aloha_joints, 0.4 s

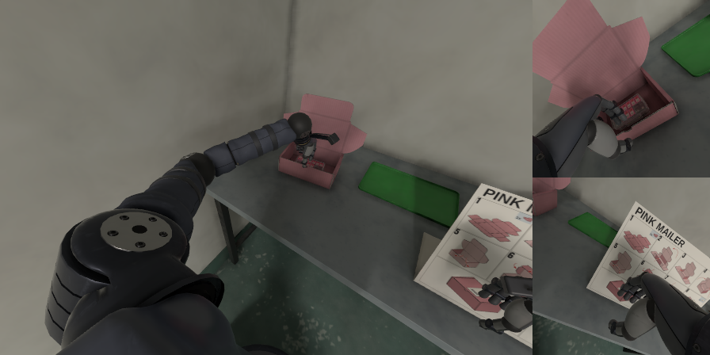R joints 72 57 -79 128 47 -74 73, 489 -171 142, 0 10 -100, 100 4 0, 46, tips 14 16 124, 21 77 125, 3 78 125, -12 78 122, -27 80 109. L joints 53 48 -45 83 40 -74 41, 656 374 111, -1 0 -100, -96 -29 1, 32, tips 15 -23 125, 24 -71 125, 6 -70 126, -10 -40 67, -22 -39 60. Torso joints 659. Base. Head 44 43. Camera 110 59 596, 52 51 -68, 70 -72 0
[0.928, 0.833, -0.781, 1.449, 0.704, -1.284, 0.714, 0.34, 0.015, -0.023, 0.125, 0.024, -0.071, 0.125, 0.006, -0.070, 0.126, -0.010, -0.040, 0.067, -0.022, -0.039, 0.060, 1.256, 1.002, -1.372, 2.227, 0.821, -1.293, 1.267, 0.48, 0.014, 0.016, 0.124, 0.021, 0.077, 0.125, 0.003, 0.078, 0.125, -0.012, 0.078, 0.122, -0.027, 0.080, 0.109, 0.659, 0.000, 0.000, 0.000, 0.772, 0.753]

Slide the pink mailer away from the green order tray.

[1.028, 0.657, -0.820, 1.253, 0.667, -1.246, 0.629, 0.34, 0.015, -0.023, 0.125, 0.023, -0.070, 0.126, 0.006, -0.070, 0.126, -0.010, -0.040, 0.067, -0.021, -0.039, 0.060, 1.253, 1.012, -1.370, 2.230, 0.821, -1.288, 1.266, 0.48, 0.015, 0.016, 0.124, 0.021, 0.077, 0.125, 0.004, 0.077, 0.125, -0.012, 0.078, 0.122, -0.027, 0.081, 0.109, 0.659, -0.023, -0.001, 0.062, 0.769, 0.754]
